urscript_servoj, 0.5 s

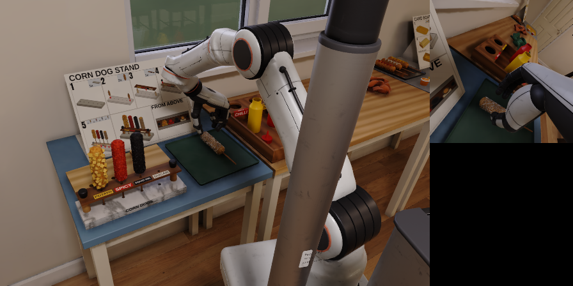R joints -19 42 79 -63 77 88, 730 94 75, 1 0 -100, 34 -94 0, 46, tips 21 33 177, 34 100 178, 9 100 178, -14 57 94, -30 56 85. Torso joints 468. Base. Camera -327 346 749, 80 -21 -56, -23 -97 4
servoj([-0.3371, 0.7317, 1.3833, -1.1048, 1.3360, 1.5424])
rq_move(169)
set_thumb([0.021, 0.033, 0.177])
set_index([0.034, 0.100, 0.178])
set_middle([0.009, 0.100, 0.178])
set_ring([-0.014, 0.057, 0.094])
set_little([-0.030, 0.056, 0.085])
set_torso([0.468])
set_base([0.000, 0.000, 0.0000])

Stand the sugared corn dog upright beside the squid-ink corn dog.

servoj([-0.3354, 0.7747, 1.3896, -1.1059, 1.2971, 1.5969])
set_middle([0.008, 0.100, 0.178])
set_little([-0.030, 0.056, 0.084])
